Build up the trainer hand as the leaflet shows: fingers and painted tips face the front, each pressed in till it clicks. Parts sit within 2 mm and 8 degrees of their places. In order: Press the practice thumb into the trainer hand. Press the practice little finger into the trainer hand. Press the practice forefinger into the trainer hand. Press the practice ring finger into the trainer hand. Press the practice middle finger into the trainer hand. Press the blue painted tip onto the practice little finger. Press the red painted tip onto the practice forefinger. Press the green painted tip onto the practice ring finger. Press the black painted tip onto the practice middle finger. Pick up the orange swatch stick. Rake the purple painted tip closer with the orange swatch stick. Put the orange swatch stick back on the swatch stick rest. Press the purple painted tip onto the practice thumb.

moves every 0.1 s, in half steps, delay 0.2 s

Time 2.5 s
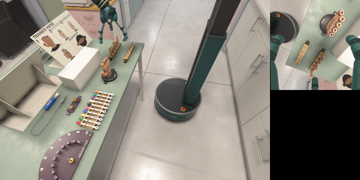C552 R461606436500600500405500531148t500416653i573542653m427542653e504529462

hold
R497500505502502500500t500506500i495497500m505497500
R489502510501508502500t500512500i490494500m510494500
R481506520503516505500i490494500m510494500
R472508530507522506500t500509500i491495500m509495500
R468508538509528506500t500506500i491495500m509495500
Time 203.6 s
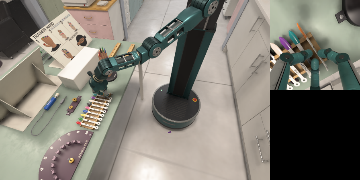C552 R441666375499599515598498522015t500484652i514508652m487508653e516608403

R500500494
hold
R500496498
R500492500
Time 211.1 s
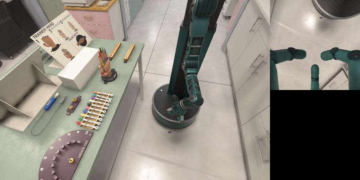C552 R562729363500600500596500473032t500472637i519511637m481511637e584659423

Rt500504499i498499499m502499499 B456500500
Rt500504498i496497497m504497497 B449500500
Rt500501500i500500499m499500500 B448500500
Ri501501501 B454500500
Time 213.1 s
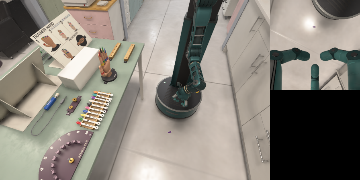C552 R575732393500600500596500473026t500479637i518511637m481511636e597662453

R500536500e500536500
R500542500e500540500
R500548500e500542498
R500552500e500542498
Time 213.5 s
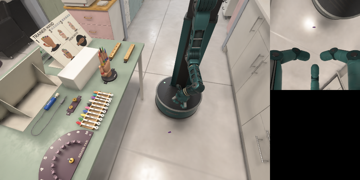C552 R575739393500600500596500473026t500479637i518511637m481511636e597670453

R500546500e500542498
R500540500e500542500
R500540500e500540500
R500540500e500540500
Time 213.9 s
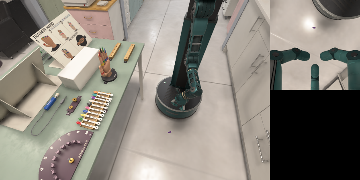C552 R575749393500600500596500473026t500479637i518511637m481511636e597677452

R500538500e500540500
R500540500e500540500
R500540500e500540500
R500540500e500540500
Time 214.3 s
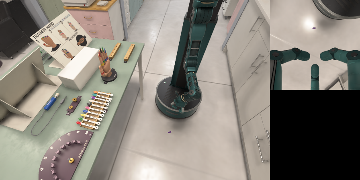C552 R575758393500600500596500473026t500479637i518511637m481511636e597686452

R500540500e500540500
R500538500e500540500
R500536500e500540500
R500538500e500540500
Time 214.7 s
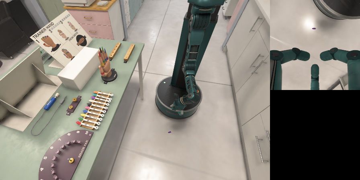C552 R575767393500600500596500473026t500479637i518511637m481511636e597695452

R500542500e500540500
R500542500e500540500
R500540500e500540500
R500538500e500540500
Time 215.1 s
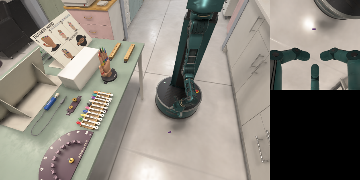C552 R575777393500600500596500473026t500479637i518511637m481511636e597706452

R500538500e500540500
R500538500e500540500
R500542500e500540500
R500542500e500540500
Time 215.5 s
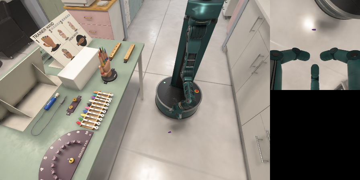C552 R575784393500600500596500473026t500479637i518511637m481511636e597713452

R500538500e500540500
R500536500e500540502
R500540500e500540500
R500542500e500540500
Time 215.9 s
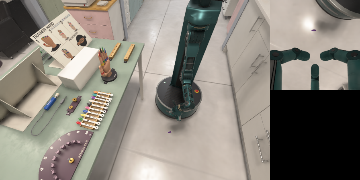C552 R575793393500600500596500473026t500479637i518511637m481511636e597721452

R500540500e500540500
R500538500e500540500
R500538500e500540500
R500540500e500540500
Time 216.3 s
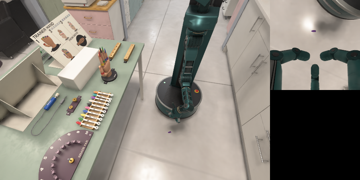C552 R575803393500600500596500473026t500479637i518511637m481511636e597732452

R500540500e500540500
R500542500e500540500
R500540500e500540500
R500540500e500540500
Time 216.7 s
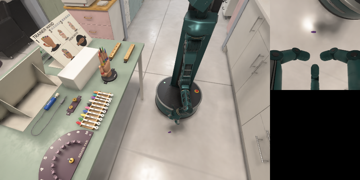C552 R575811393500600500596500473026t500479637i518511637m481511636e597739452

R500538500e500540500
R500538500e500540500
R500536500e500540502
R500534500e500540502
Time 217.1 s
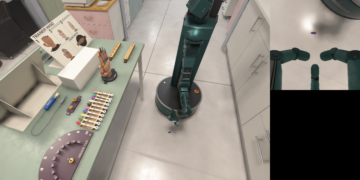C552 R575820393500600500596500473026t500479637i518511637m481511636e597748452

R500530500e500540502
R500522500e500532502
R500516502e500518502
R500510502e500508500
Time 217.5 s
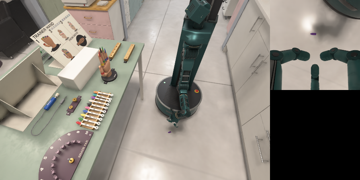C552 R575827393500600500596499473026t500479637i518511637m481511636e597757453

hold
hold
hold
R500502498
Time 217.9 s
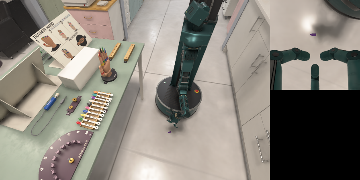C552 R575829393500600500596500473026t500479637i518511637m481511636e597760453

R500510498e500508498
R500520500e500520500
R500532502e500534502
R500542500e500540500
R500550500e500542498
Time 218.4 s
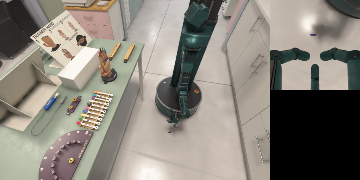C552 R575833393500600500596500473026t500479637i518511637m481511636e597761453

R500550500e500540498
R500546500e500540498
R500542500e500540500
R500538500e500540500
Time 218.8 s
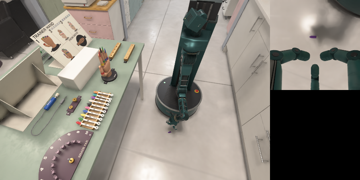C552 R575843393500600500596500473026t500479637i518511637m481511636e597770453

R500538500e500540500
R500540500e500540500
R500538500e500540500
R500538500e500540500
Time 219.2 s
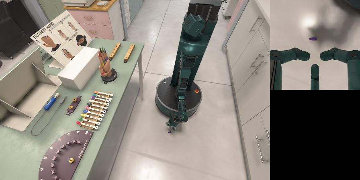C552 R575852393500600500596500473026t500479637i518511637m481511636e597779452

R500540500e500540500
R500540500e500540500
R500540500e500540500
R500540500e500540500
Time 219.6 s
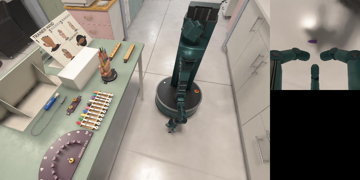C552 R575861393500600500596500473026t500479637i518511637m481511636e597788452

R500538500e500540500
R500538500e500540500
R500534500e500540502
R500524500e500538502
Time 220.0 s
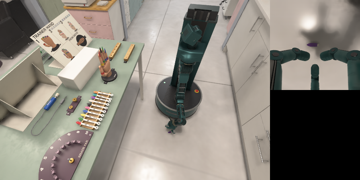C552 R575871393500600500596500473026t500479637i518511637m481511636e597799452

R500512500e500522502
hold
hold
hold
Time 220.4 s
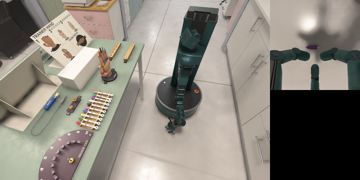C552 R575874393500600500596500473026t500479637i518511637m481511636e597804453

R500502500
hold
R500496500
R500482500e500482500
R500470500e500466500
R500470500e500466498
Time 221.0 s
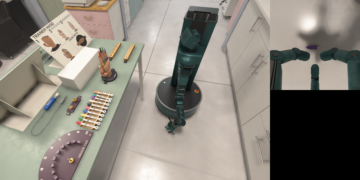C552 R575874393500600500596499473026t500479637i518511637m481511636e597804453

R500482500e500480500
hold
R500500500
hold
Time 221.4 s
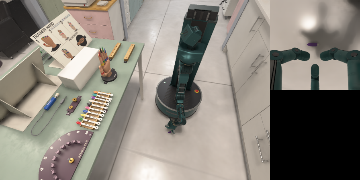C552 R575868393500600500596500473026t500479637i518511637m481511636e597798453

hold
R500516500
R500532500
R498548498500502500500
R498560498
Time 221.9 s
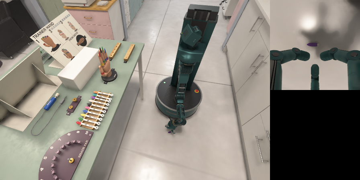C552 R575869393500600500596500473026t500479637i518511637m481511636e597798453

R498556498
R498546500
R498532498
R500520500500502502500
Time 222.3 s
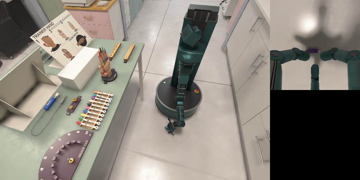C552 R575881393501600500596500472026t500479637i518511637m481511636e597797448

R500510500
R500504500500500500500
hold
hold
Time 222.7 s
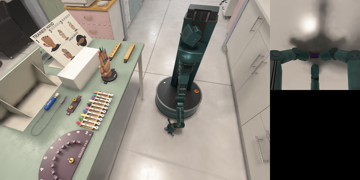C552 R575886393500600500596500471026t500479637i518511637m481511636e596796444

R500506500
R500514500
R500516500
R500514500
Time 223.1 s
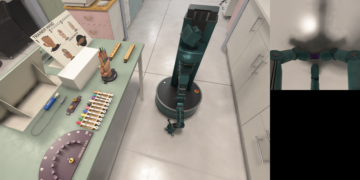C552 R575887393500600500596500471026t500479637i518511637m481511636e596795444

R500512500
R500508500
R500504500
hold
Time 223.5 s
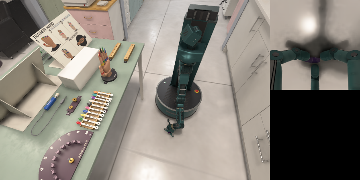C552 R575890393500600500596500471026t500479636i518511637m481511636e596794441

hold
Rt500505500i496498500m504498500
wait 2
Rt500504500i496498500m504498500
Ri496498500m504498500
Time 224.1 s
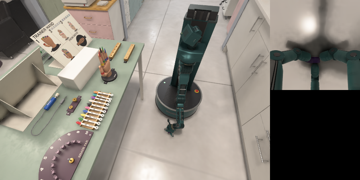C552 R575890392500600500596500471021t500482636i517510636m483510636e596794441

Rt500503500i496498500m504498500
Rt500504500i500500501m499500500
Rt500504500i500500499
Rt500505500
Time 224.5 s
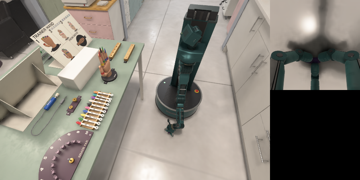C552 R575890392500600500596500471015t500485637i514508637m486508637e596794441

Rt500505500
Rt500505500
Rt500505500
Rt500505499
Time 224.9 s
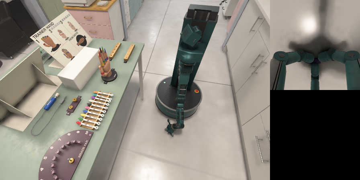C552 R574890392500600500596500471014t500489637i515508636m484509636e596794441

Rt500501499
Rt500502498i497498499m503498498
Rt500502497i496498497m505497497
Ri496498498
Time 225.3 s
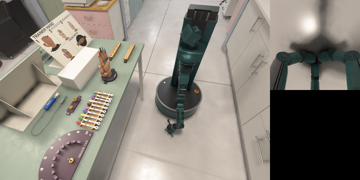C552 R574890392500600500596500471013t500492637i514508636m484509636e596794441

hold
hold
R500500500
R500496500
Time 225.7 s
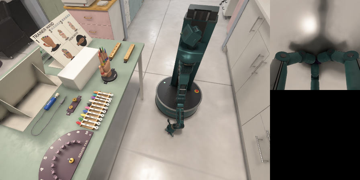C552 R574890392500600500596500471012t500491636i513507636m484509636e596794441

R500492500
R500488500
R500486500
R500484500
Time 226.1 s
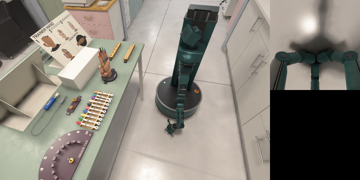C552 R574890392500600500596500471010t500491636i512507635m485509635e596795441

R500482502
R500482500
R500482500
R500484500
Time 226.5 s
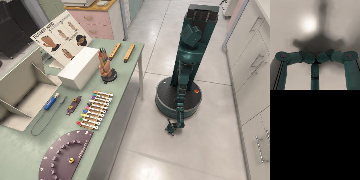C552 R574886392500600500596500471010t500491636i512507635m485509635e596796444

R500490500
hold
hold
hold
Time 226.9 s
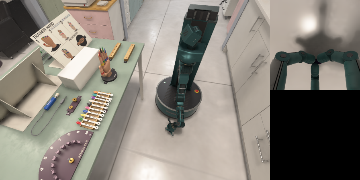C552 R574883392500600500596500471010t500491636i512507635m485509635e596796446

R500496500
R500490500e500490502
R500484500e500480500
R500478500e500474498
R500472500e500470500
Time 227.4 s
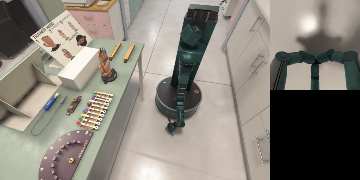C552 R574881392500600500596500471010t500491636i512507635m485509635e597796447

R500466500e500466500
R500462500e500462502
R500456500e500462504
R500452500e500462506
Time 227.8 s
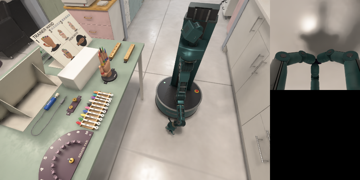C552 R574873392500600500596500471010t500491636i512507635m485509635e597787447

R500454500e500462504
R500462502e500460502
R500460500e500460500
R500460500e500460500
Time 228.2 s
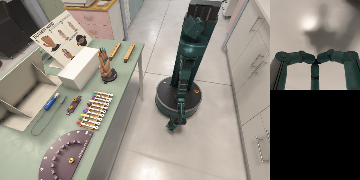C552 R574863392500600500596500471010t500491636i512507635m485509635e597779447

R500460500e500460500
R500462500e500460500
R500460500e500460500
R500458500e500460502
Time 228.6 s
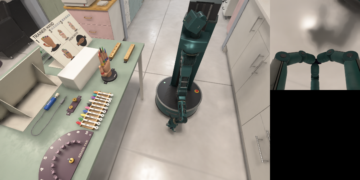C552 R574854393500600500596500471010t500491636i512507635m485509635e597770447

R500460500e500460500
R500462500e500460500
R500462500e500460500
R500460500e500460500
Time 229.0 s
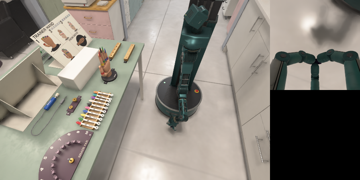C552 R574845393500600500596500471010t500491636i512507635m485509635e597761448

R500460500e500460500
R500460500e500460500
R500460500e500460500
R500462500e500460500
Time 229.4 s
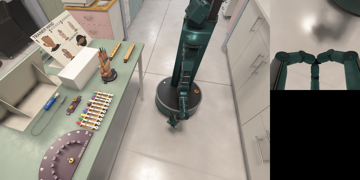C552 R574838393500600500596500471010t500491636i512507635m485509635e597754448

R500462500e500460500
R500460500e500460500
R500460500e500460500
R500462500e500460500
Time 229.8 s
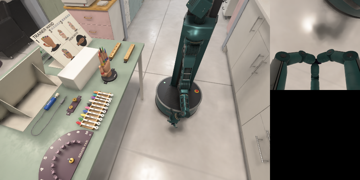C552 R574829393500600500596500471010t500491636i512507635m485509635e597746447

R500460500e500460500
R500460500e500460500
R500462500e500460500
R500460500e500460500
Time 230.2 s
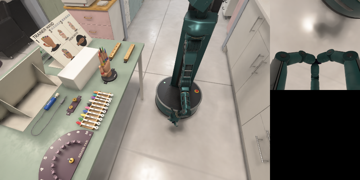C552 R574820392500600500596500471010t500491636i512507635m485509635e597737447

R500460500e500460500
R500460500e500460500
R500460500e500460500
R500460500e500460500
